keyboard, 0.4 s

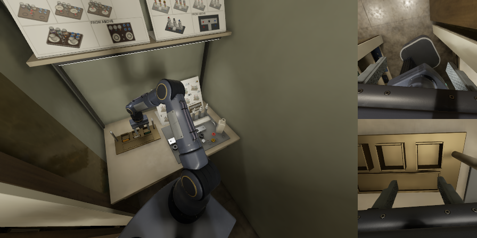R -257 690 504, 0 100 0, 89 0 47, 72. L -411 389 -215, 0 100 0, -19 0 98, 110. Base. Head -45 48. Camera 779, 0 75 66, 100 0 0

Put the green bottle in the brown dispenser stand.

R> d103 r28 s18 q4 L> w1
